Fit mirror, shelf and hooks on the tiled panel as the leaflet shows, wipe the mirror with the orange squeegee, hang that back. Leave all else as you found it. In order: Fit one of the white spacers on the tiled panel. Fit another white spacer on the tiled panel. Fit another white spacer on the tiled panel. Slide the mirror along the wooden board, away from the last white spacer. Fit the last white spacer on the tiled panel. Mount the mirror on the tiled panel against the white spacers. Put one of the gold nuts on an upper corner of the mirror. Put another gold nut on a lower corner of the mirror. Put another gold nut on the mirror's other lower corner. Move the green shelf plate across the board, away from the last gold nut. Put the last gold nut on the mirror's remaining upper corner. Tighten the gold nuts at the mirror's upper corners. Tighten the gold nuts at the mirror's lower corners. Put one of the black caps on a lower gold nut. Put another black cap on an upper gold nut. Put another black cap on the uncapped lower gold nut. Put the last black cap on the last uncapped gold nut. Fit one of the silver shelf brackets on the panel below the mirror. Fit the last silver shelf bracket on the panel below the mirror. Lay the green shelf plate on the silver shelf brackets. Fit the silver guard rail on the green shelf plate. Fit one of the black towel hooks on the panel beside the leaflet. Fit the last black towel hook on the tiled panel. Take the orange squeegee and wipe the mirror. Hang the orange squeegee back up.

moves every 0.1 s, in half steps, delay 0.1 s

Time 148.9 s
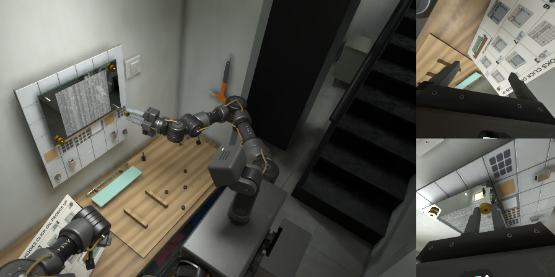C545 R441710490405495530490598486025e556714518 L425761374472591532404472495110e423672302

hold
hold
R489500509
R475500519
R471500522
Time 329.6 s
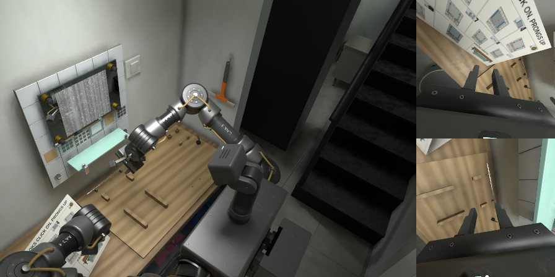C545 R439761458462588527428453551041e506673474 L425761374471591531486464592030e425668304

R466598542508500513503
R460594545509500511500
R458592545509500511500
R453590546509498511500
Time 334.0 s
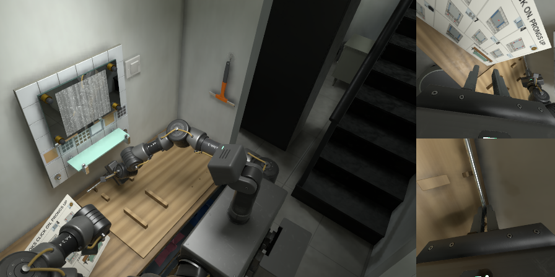C545 R414806481446575538439434544007e498721478 L425761374471591531486464592030e425668304

R567426439
R567426439
R565426438
R563422440e498434486
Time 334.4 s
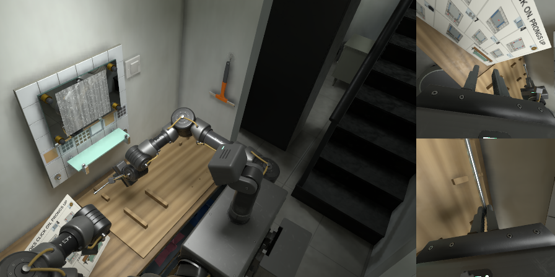C545 R427791469446575538439434544007e501709482 L425761374471591531486464592030e425668304

R554414443e494408469
R545406452502502502500e495380449
R529396462509502511500e497370431
R516386470515500520500e502364409
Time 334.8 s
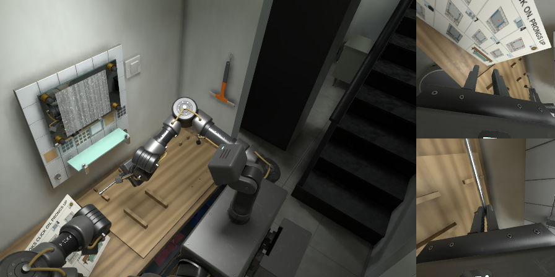C545 R438773458445574538440433543007e500691476 L425761374471591531486464592030e425668304

R500380482519500525500e509376406
R489376490521500527500e518390410
R482378496519500527500e525408419
R480382499519500525500
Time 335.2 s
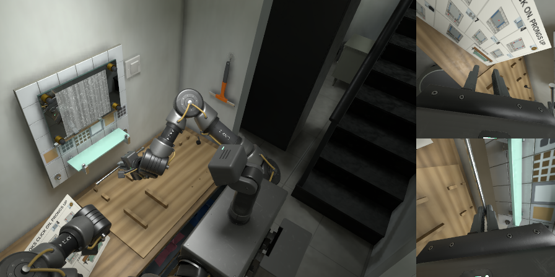C545 R437749454433557547453418533007e502666459 L425761374471591531486464592030e425668304

R471404506517500523500
R459432517514500518500
R450474527509500511500
R449504533
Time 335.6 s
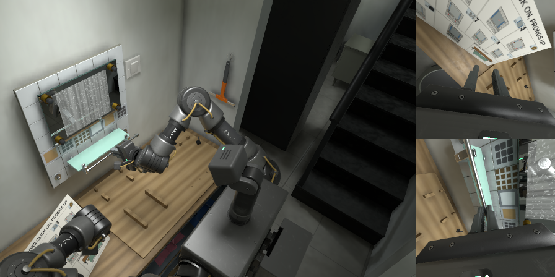C545 R430731456426542552466409524007e506656451 L426761374471591531486464592030e425668304

R462520529e486536530
R475516521
R489508509
hold
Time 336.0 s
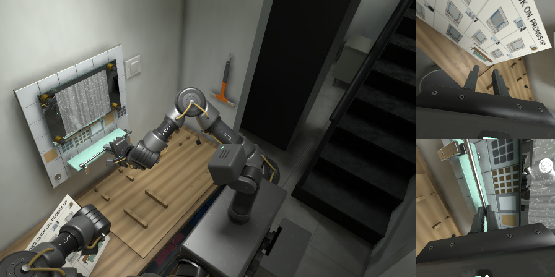C545 R423734462425541553466409523007e504661456 L425761374471591531486464592030e425668304

hold
hold
hold
hold
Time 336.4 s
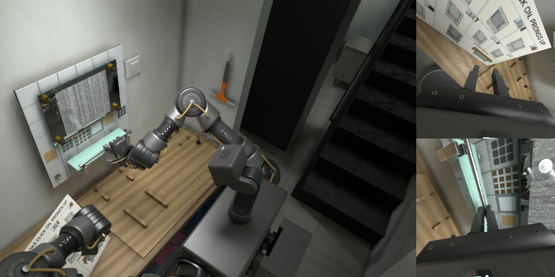C545 R423734461425541552466409523007e504662456 L425761374471591531486464592030e425668304

hold
R500502500
R500506500500502500500
R500508500
R500510500
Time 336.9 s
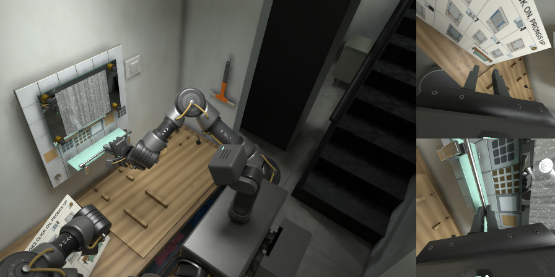C545 R423735461426541553467409524007e503662456 L426761374471591531486464592030e425668304

R500510500
R502510500
R502510500
R502510500
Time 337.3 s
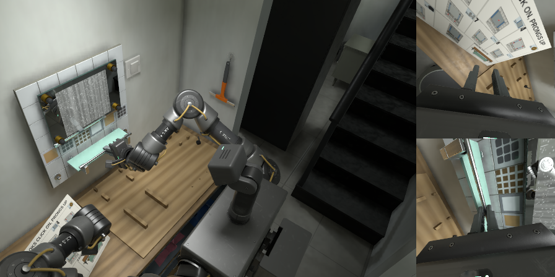C545 R423737461426541553467409524007e502664456 L425761374471591531486464592030e425668304

R500510500
R500510500
hold
hold
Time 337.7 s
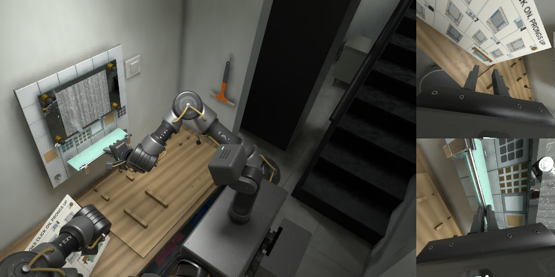C545 R423739461426541553467409524007e501665456 L425761374471591531486464592030e425668304

hold
R502500500500500500514
R500500500500500500513
R500500500
hold
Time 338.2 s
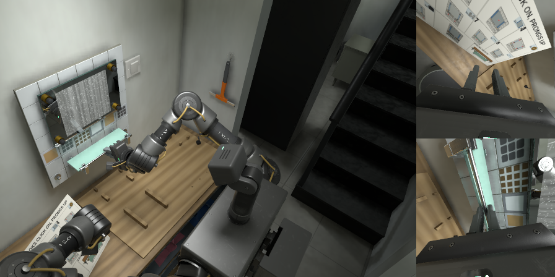C545 R423739461426541553467409524018e501665456 L425761374471591531486464592030e425668304

hold
hold
hold
hold
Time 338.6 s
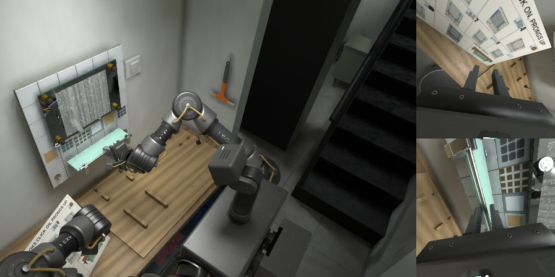C545 R423739461426541553467409524020e501665456 L425761374471591531486464592030e425668304

R520488487
R544480474498500500504
R567478469494500501500e522452469
R580486477486500502505e532442472
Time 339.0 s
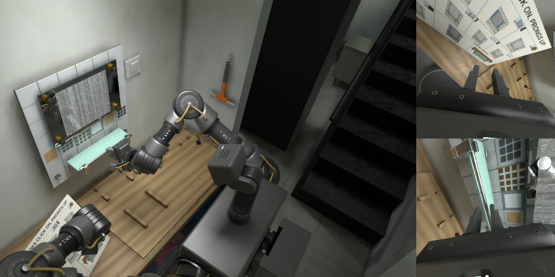C545 R428737458426542552467409525024e502663454 L425761374471591531486464592030e425668304

R580510505476502501500e538460519
R574534532466502499503
R563552553462504499500
R558558560460504499504
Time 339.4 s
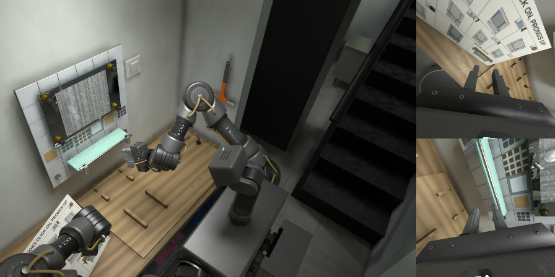C545 R444740459426550545468415541028e509655458 L426761374471591531486464592030e425668304

R552562562460504497500
R548562561460506497503
R542564564462506497500
R537568570462506495500e616610641
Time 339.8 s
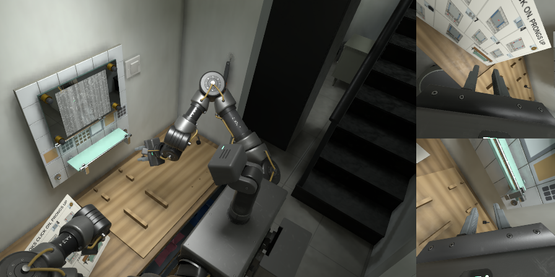C545 R454753472428562532468430564035e524665487 L425761374471591531486464592030e425668304

R530570575463506493500e621616620
R526574578463508493500e611604588
R519576579463508493500
R513574579465508493504
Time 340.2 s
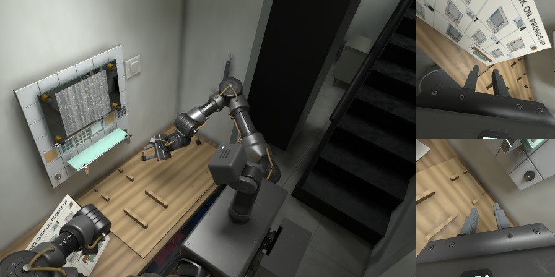C545 R460768488433572518470451582035e546686511 L426761375471591531486464592030e425668304

R507574580467508491500
R501574579469508490500
R497574578471510490497
R495574580473510490500
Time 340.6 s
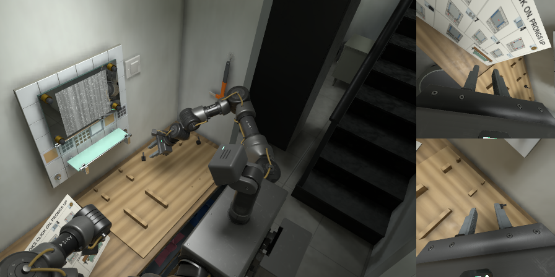C545 R461783504438578505472473592039e558700518 L426761374471591531486464592030e425668304

R493572580473510490500e482540500
R491570578475510491500e468536496
R490562569479508491500
R490552555485506492500
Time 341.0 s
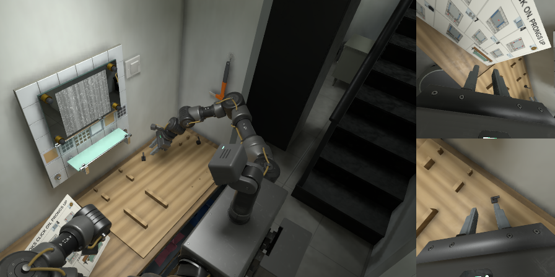C545 R460798520444582494478493597036e555709518 L425761374471591531486464592030e425668304

R493536537491504495500
R495520522494504497500
R497508510
hold
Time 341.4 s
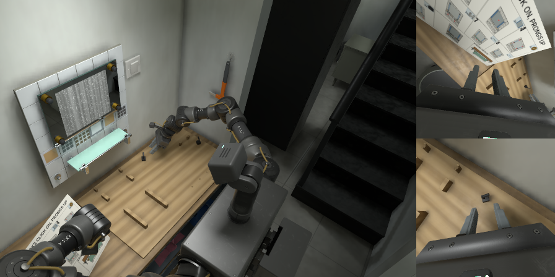C545 R458804527447584489480500598036e549715516 L425761374471591531486464592030e424668304

R500500500500500500500
hold
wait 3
R484522496
R469546492500498500500
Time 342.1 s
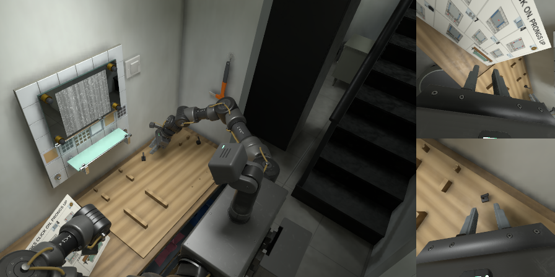C545 R458805527447584489481500598036e548715516 L425761374471591531486464592030e424668304

R461562489
R461560491502498500500
R469548492
R479532493
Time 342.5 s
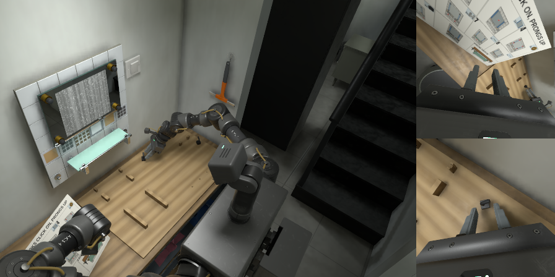C545 R451815526447584488479500598036e539724512 L425761374471591531486464592030e424668304

R490514497
R498504500500500500500
hold
R500500500500500500476
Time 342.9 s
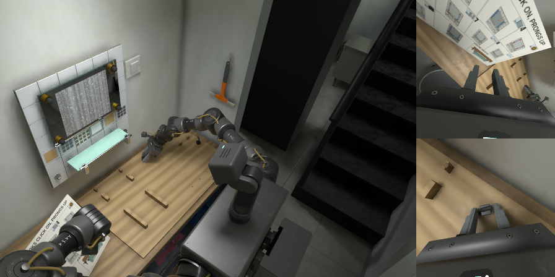C545 R449820525447584489479500598036e535727509 L425761374471591531486464592030e424668304

hold
hold
hold
hold
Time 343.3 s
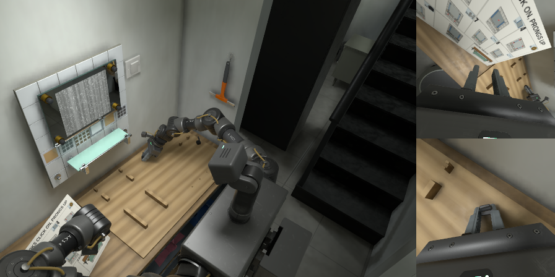C545 R449820525447584489479500598022e535727509 L425761374471591531486464592030e424668304

hold
R514476504
R532452504
R549428499500498500500
R555424481500492498500
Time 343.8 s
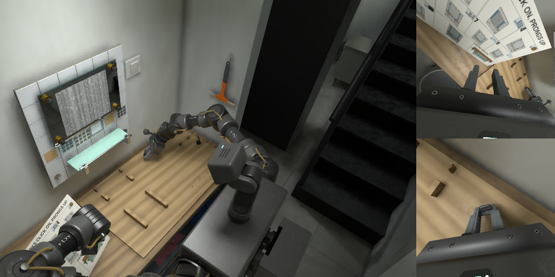C545 R452814525447584489479500598022e539723512 L425762374471591531486464592030e424668304

R548444446501480496500
R537474408501470494500
R526496386501464494500
R524502382501462494500
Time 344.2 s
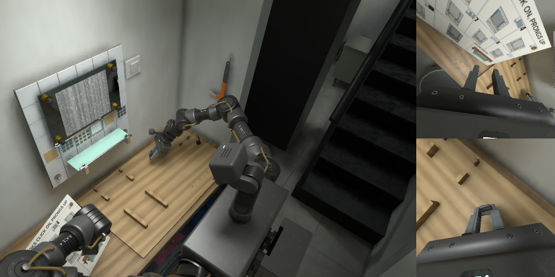C545 R462804512451585482465499594022e549713516 L426761374471591531486464592030e424668304

R525502380501462496500e488484496
R526502380500464498500e483484494
R525500380498464498500
R525500380498464498500
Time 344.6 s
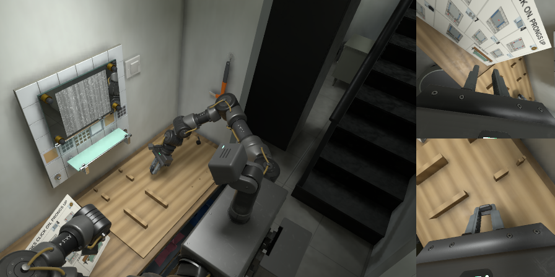C545 R466804488459587472442499582022e548710516 L426761374471591531486464592030e424668304

R523502380498462500500
R524502382498464502500
R525502380496464501500
R526500384496464501500
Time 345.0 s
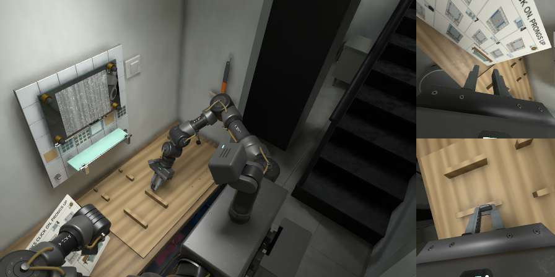C545 R471805464467586461423500564022e542710514 L425761374471591531486464592030e424668304

R525506388495464503500e453506477
R522516398495468503500
R513536431496480501500
R506554469
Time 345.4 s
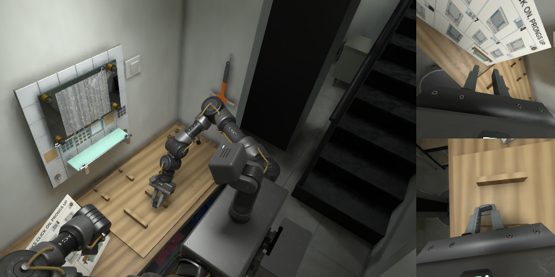C545 R476807442476584452410500544022e533711509 L425761374471591531486464592030e424668304

R503558494
R502552500
R500534502
R500520500
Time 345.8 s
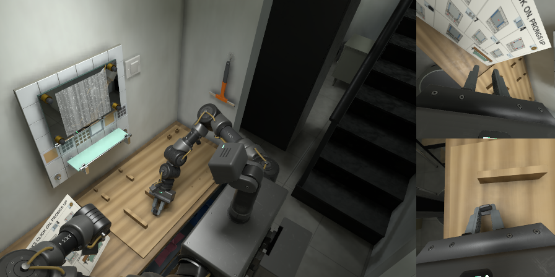C545 R476818440477584451410500543022e530720507 L426761374471591531486464592030e424668304

hold
hold
R500500500
hold
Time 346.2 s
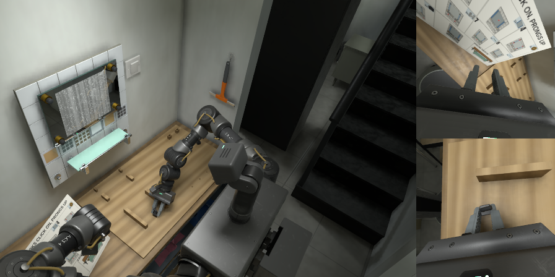C545 R476820440477584451410500543022e529722507 L425761374471591531486464592030e424668304

hold
R500500500500498500521
hold
hold
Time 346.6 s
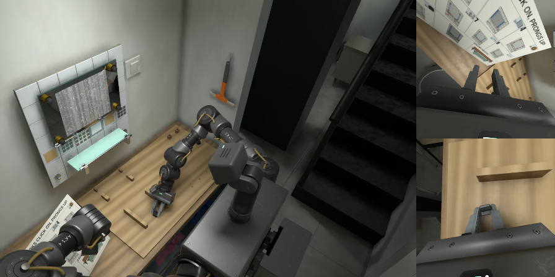C545 R476820440477584451410500543030e529722507 L425761374471591531486464592030e424668304

hold
hold
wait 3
R506476513e520492513 L505506509501492494500
R514450530e543478526 L512512518502482488504
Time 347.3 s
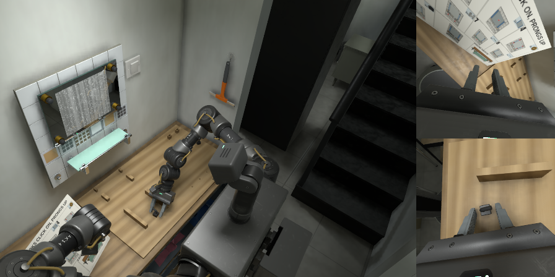C545 R476820440477584451409500543043e529722507 L425761374471591531486464592030e424668304

R521430549500502500500e556456532 L520516529502474484500
R528426560500506498503 L523518536502468484500
R529446565501516490500 L525522538502466482500
R528474564502526484500 L525522536502466482500
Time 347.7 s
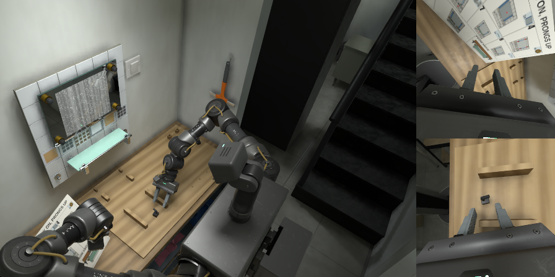C545 R480807449476584452410500544043e540714513 L429764379475593528467465588034e423667314

R525492566503534480497 L523522536502464482500
R525498568505536480500 L523522536502464482500
R529500571505536480500 L525522536502464482503
R529500571505536480500 L525520538500464484500e507510549
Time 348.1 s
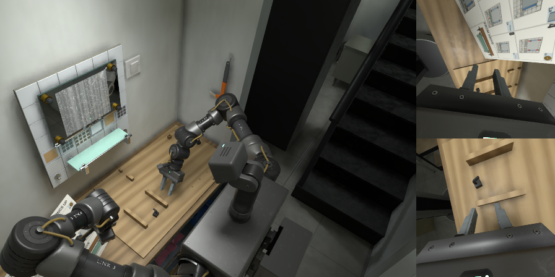C545 R486804462477588458423510563040e549710516 L434769387481595523442470576034e423669326

R529500569504536482500e531484506 L523522536500464484500e509512550
R529500569504536482500e529480506 L523520536500464486497
R527498568504538484503 L523520536500464486500
R527500568506538485497 L523522536498464486500
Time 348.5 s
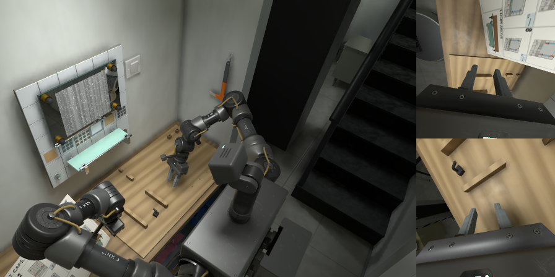C545 R492804477479592467443516581040e556707518 L439774394486597519421477558037e424671336

R529500571506538487500 L523522536498464486500
R527500570506538487500 L525522536498464486500
R529500569506538489500 L525522536498464486500
R529498569506538489500 L523520536496464487500
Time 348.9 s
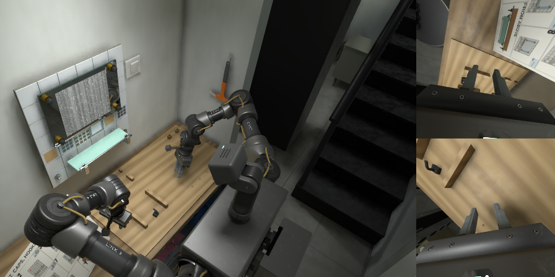C545 R497804491480595475469518593037e563706519 L444778402492599515407487535034e425676346

R529498569506540489500 L523520536496464487505
R527498570505540491500 L525520536496464487500
R527500568507538491503 L523522536495464489500
R527498568507538491500 L523522536493462489497
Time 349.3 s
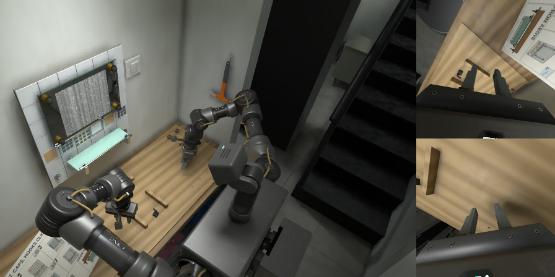C545 R503804506482597484498516599037e570705520 L449782409498599510401497510039e427681355

R527498568507540493500e524512501 L523522536493462489500
R529498571507540495496e528516502 L525522536493462489500e515522540
R531500571507540495500 L525520536493464491500e517524541
R529498571507540495500 L525520536491464491500e517528541
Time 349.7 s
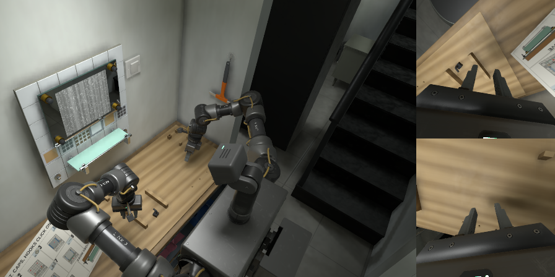C545 R509803520483598493526511596038e575707520 L454787416504600506402505483036e429687364

R527498568508540497500 L523522536491464491500e517532539
R527498568508540497500 L521522535491462491500
R529498569508540497500 L523520536491462493500
R527498568508540499500 L525520536491464493500
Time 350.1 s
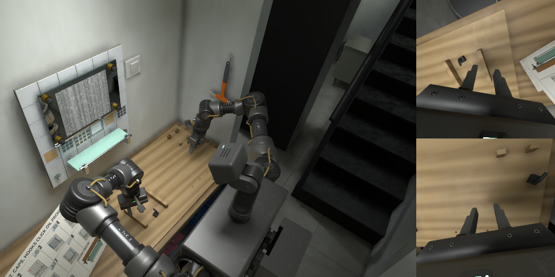C545 R515803534486599503552505585036e579708520 L458792424510600501410509457036e433693372

R527498570508540501500 L525520536489464492500
R529498571508540501500 L523522536489462494500
R529496569510540501500 L523520536489462494500
R527498566510538503500 L523520536487464494500
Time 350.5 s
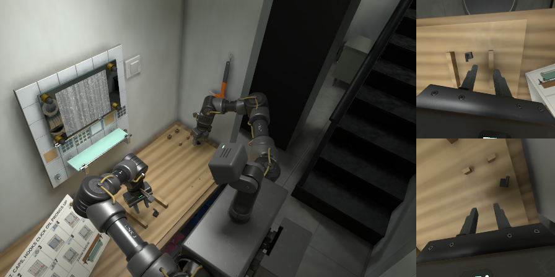C545 R521803549487599511574502567036e581709520 L464796431515599496425509435036e438700380

R523498554508532503500 L523520536487464494500
R515498538506522503500 L523520536486464496500
R507498519504512501500 L522518531488468496500
L519516525490476497500
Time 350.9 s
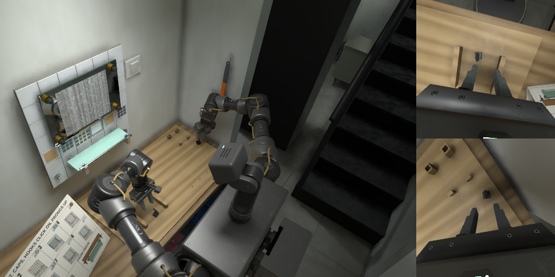C545 R525802560489598519587500549036e582710520 L468800439520598491445504417036e446707388

L512510516494484497500
L505506509496490499500
hold
L500500502500498500500
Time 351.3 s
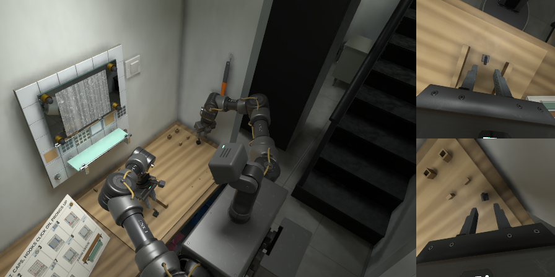C545 R526802561490597520588500547036e582710520 L471802443524597489457500410036e451711392

L500500500
hold
hold
hold
